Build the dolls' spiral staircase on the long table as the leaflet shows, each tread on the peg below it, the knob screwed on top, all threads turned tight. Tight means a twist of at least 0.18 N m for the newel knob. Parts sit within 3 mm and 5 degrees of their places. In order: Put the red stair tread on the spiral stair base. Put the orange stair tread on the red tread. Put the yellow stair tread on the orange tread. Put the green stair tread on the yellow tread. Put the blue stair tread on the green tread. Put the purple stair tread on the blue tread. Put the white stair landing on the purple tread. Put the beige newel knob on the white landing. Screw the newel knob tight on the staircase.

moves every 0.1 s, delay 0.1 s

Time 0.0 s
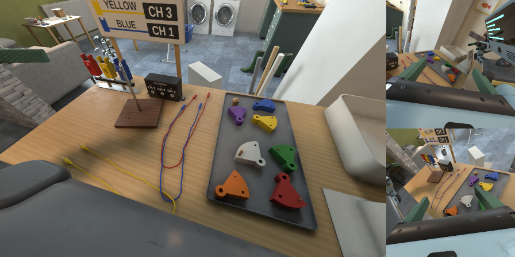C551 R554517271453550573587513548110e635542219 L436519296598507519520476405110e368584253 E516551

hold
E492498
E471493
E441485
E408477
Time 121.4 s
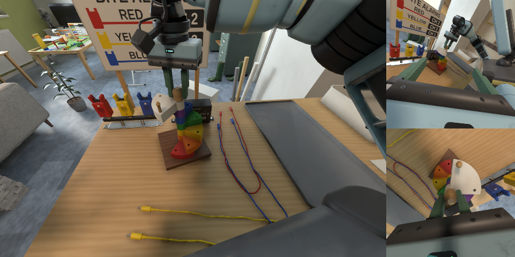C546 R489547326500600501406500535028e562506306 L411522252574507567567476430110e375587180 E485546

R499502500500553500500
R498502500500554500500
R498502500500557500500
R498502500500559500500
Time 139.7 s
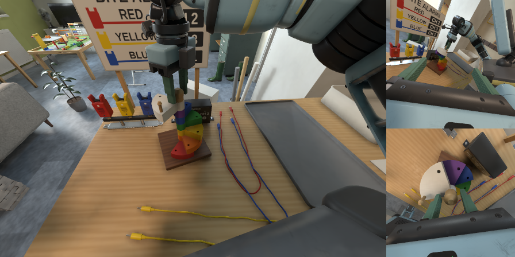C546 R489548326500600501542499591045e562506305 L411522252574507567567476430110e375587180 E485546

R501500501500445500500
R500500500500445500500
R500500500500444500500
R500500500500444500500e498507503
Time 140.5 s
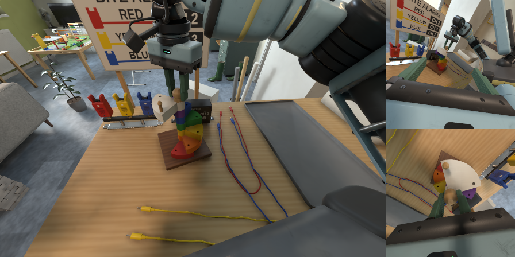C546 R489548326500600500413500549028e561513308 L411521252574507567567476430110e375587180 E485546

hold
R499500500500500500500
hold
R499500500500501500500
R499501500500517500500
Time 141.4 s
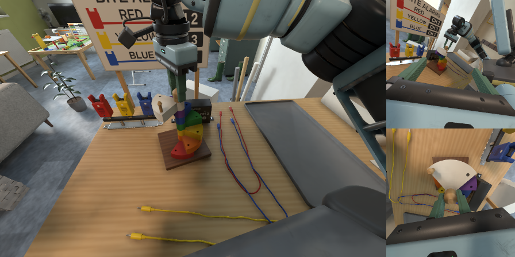C546 R489548326500600501453499588028e561511308 L411522252574507567567476430110e375587180 E485546

R499503500500555500500e501490496
R499503500500555500500
R499503500500556500500
R499503500500556500500
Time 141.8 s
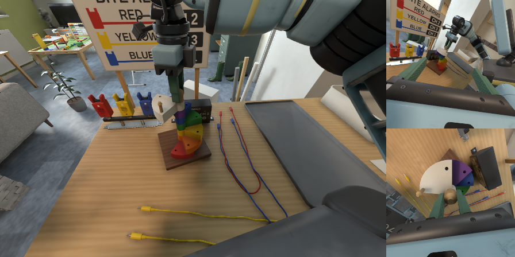C546 R489548326500600501533499594028e562507306 L411522252574507567567476430110e375587180 E485546

R499503500500555500500
R499503500500555500500
R499503500500556500500e500488494
R499503500500556500500
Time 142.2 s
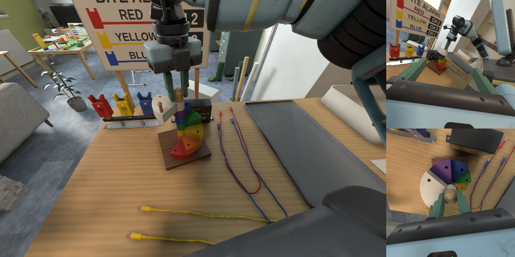C546 R489548326500600501592500540028e562504305 L411522252574507567567476430110e375587180 E485546

R499503500500556500500
R499503500500556500500
R499503500500556500500
R499503500500557500500
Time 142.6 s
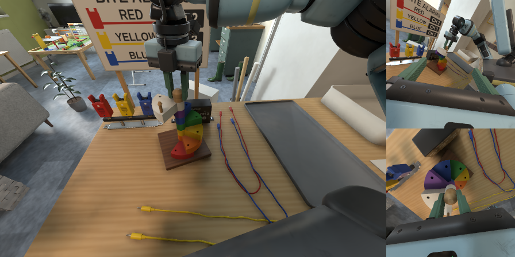C546 R489548326500600501592500461029e562499302 L411522252574507567567476430110e375587180 E485546

R499502500500555500500e497487492
R499502500500540500500
R499501500500518500500
R500501501
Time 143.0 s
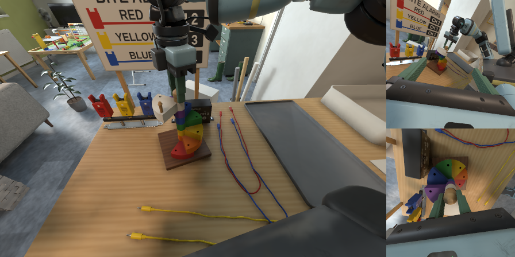C546 R489549326500600501550501413028e561495299 L411522252574507567567476429110e375587180 E485546

hold
hold
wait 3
R501501501500500500517
hold
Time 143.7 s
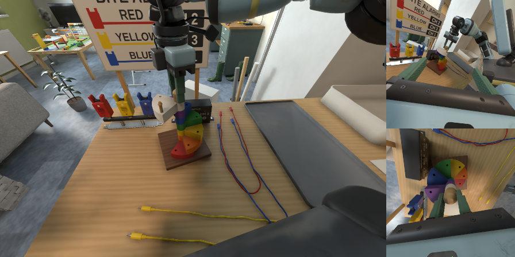C546 R489549326500600501548501412028e561494299 L411522252574507567567476430110e375587180 E485546

hold
hold
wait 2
R499500500500476500500e502513508
R499500500500452500500
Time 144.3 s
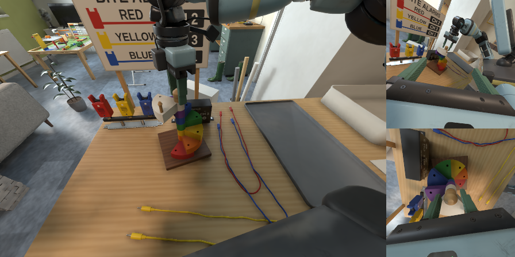C546 R489549326500600501548501412045e561494299 L411522252574507567567476430110e375587180 E485546

R500500500500444500500
R500499499500442500500
R500499499500441500500
R500500500500446500460
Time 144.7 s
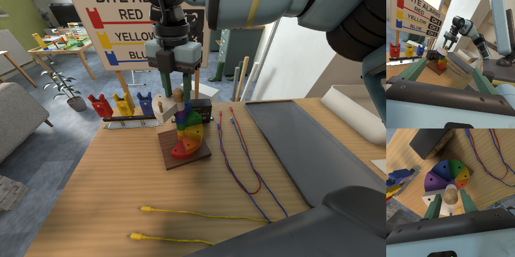C546 R489549326500600501596500472045e562501303 L411522252574507567567476430110e375587180 E485546

R500500501500466500460
R500500500500488500460
R499500500500498500500
hold
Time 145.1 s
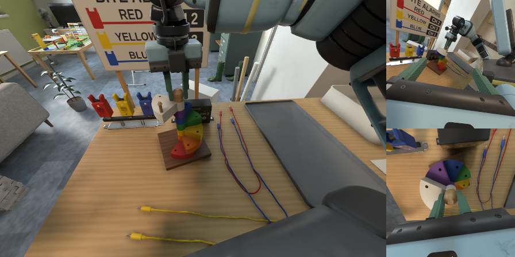C546 R489549326500600501597500523028e562505305 L411522252574507567567476430110e375587180 E485546

hold
R499500499500521500500
R498500499500543500500e499490495
R498500499500554500500
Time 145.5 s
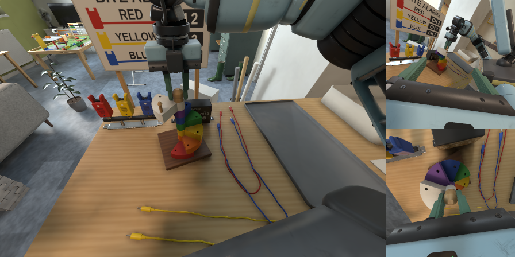C546 R489549326500600501600500503029e562504304 L411522252574507567567476430110e375587180 E485546

R499500499500556500500
R499500500500553500500
R499500500500549500500
R499500500500541501500
